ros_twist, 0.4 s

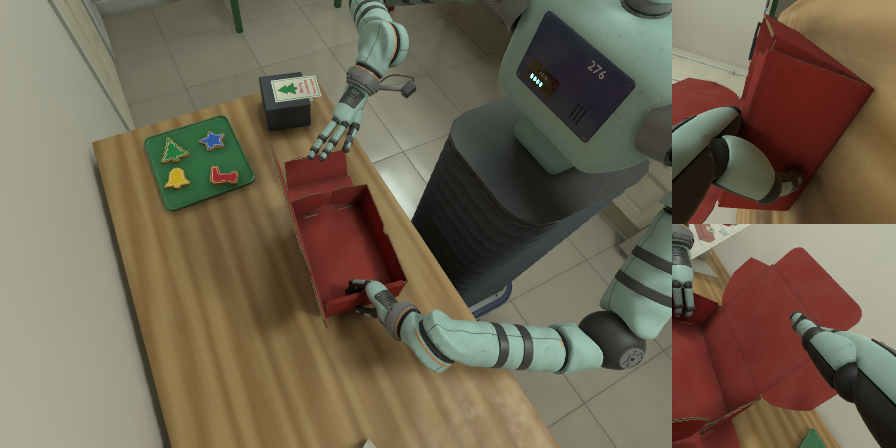R 431 -142 173, 30 17 -94, 82 46 34, 25, tips 47 87 62, 23 121 81, 4 129 86. L 509 117 25, 39 -22 -89, 7 97 -21, 11, tips 11 -33 103, 17 -56 105, 3 -58 105. Base. Camera 680 285 759, -25 -41 -87, -89 44 5

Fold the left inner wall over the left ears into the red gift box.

right_twist: {linear: {x: 0.000, y: 0.001, z: 0.000}, angular: {x: 0.00, y: 0.00, z: 0.00}}
right_gripper: {position: 0.025}
right_thumb: {thumb_x: 0.000, thumb_y: 0.000, thumb_z: 0.000}
right_index: {index_x: 0.000, index_y: 0.000, index_z: 0.000}
right_middle: {middle_x: 0.000, middle_y: 0.000, middle_z: 0.000}
left_twist: {linear: {x: 0.000, y: 0.000, z: 0.011}, angular: {x: -0.06, y: 0.00, z: 0.01}}
left_gripper: {position: 0.016}
left_thumb: {thumb_x: 0.000, thumb_y: 0.004, thumb_z: 0.001}
left_index: {index_x: 0.000, index_y: -0.006, index_z: 0.000}
left_middle: {middle_x: 0.000, middle_y: -0.005, middle_z: 0.000}
cmd_vel: {linear: {x: 0.000, y: 0.000}, angular: {z: 0.000}}
